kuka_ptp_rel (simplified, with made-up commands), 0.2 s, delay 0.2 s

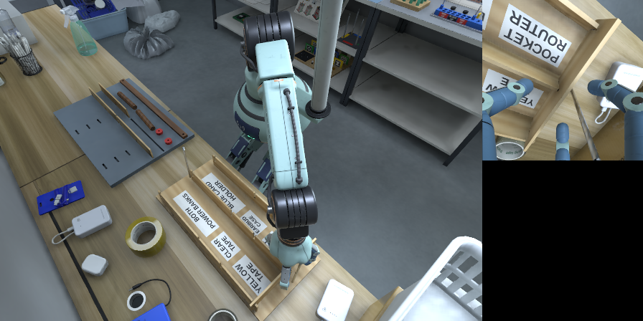R joints -52 44 73 -4 52 -37, 354 513 96, -1 12 -99, -1 99 12, 74, tips 0 -49 146, 38 21 147, -37 21 146. Torso joints 199. Base. Camera 604 620 810, -41 -47 -78, -75 66 0

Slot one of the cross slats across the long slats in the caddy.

PTP_REL {A1 -0.69, A2 -0.38, A3 0.03, A4 -1.63, A5 2.12, A6 1.60}
GRIP(71.0)
